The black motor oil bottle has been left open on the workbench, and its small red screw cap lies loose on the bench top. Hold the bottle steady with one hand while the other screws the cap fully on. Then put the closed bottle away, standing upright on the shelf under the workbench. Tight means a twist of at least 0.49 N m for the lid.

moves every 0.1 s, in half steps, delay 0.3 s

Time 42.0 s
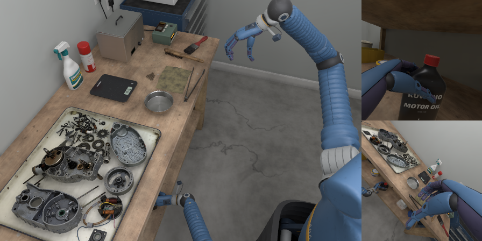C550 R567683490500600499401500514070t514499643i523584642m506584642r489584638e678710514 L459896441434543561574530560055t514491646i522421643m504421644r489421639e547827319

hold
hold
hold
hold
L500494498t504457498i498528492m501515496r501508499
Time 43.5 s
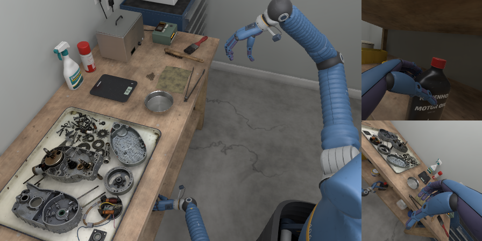C550 R567684490500600499401500514070t514499643i523584642m506584642r489584638e678710514 L463895432434543561574530560063t514496645i522417643m505419644r489419639e545831306

L563464441t501511498i501495499m501494499r501493499e508518422
L571458453t500508498e513516433
L572458457t500504501e515514444
L566458464t500501502e515510454
L559462468t501498499e513508462
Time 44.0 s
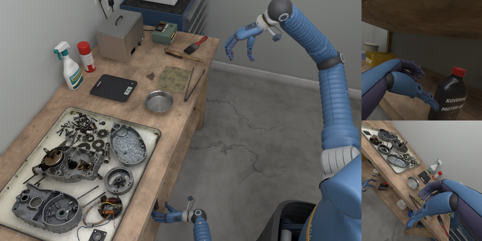C550 R567683490500600499401500514070t514499643i523584642m506584642r489584638e679710514 L477888412434543561574530560084t515509642i523409642m506410642r489409638e547838277

L549470474e511508472
L538476480t500497498e509506479
L526484485e507504489
L516488491
hold
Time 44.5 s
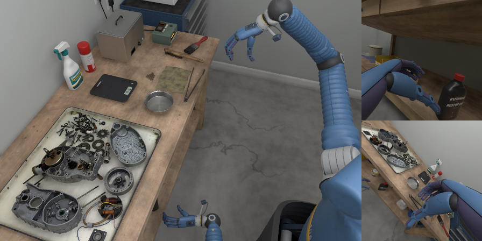C550 R567683490500600499401500514070t514499643i523584642m506584642r489584638e679710514 L492880404434543561574530560087t515511642i523409642m506409642r490408638e549840267

hold
hold
hold
hold
L500496500
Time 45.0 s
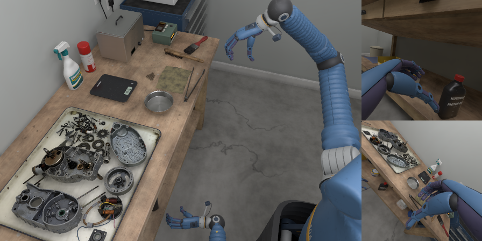C550 R567683490500600499401500514070t514499643i523584642m506584642r489584638e679710514 L496878402434543561574530560084t515508641i523409642m506409642r490408638e550841264

hold
hold
hold
hold
hold
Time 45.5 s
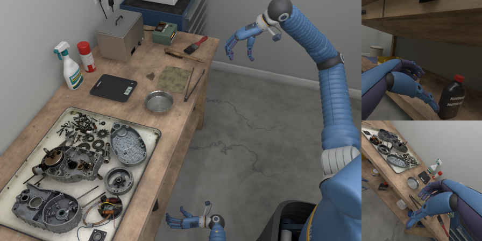C550 R567683490500600499401500514070t514499643i523584642m506584642r489584638e679710514 L496878403434543561574530560084t515508641i523409642m506409642r490408638e550841265

hold
hold
hold
hold
hold
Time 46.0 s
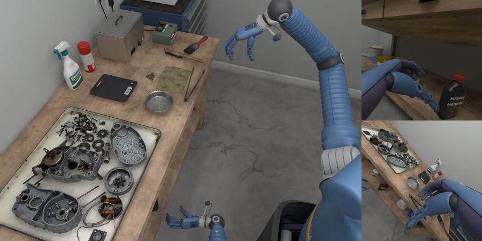C550 R567683490500600499401500514070t514499643i523584642m506584642r489584638e679710514 L496878403434543561574530560084t515508641i523409642m506409642r490408638e550841265

done
